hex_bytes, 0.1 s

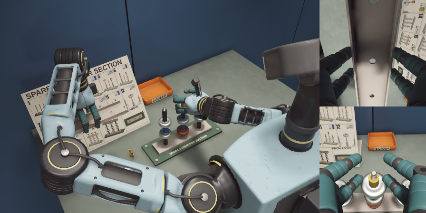R 56 721 821, -47 44 77, 86 0 52, 30, tips 19 -23 131, 19 23 131, -19 23 131, -19 -23 131. L -248 665 669, 0 100 0, -52 0 85, 50, tips 18 32 130, 19 -33 131, -19 -33 131, -19 32 131. Base. Camera 941, -2 68 74, 100 4 0

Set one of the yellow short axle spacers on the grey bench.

7F6802800800800800C938008488078007C57FD8007C67FC8008517FF800800800800800800AFA800800800800800800800800800800800800800800800
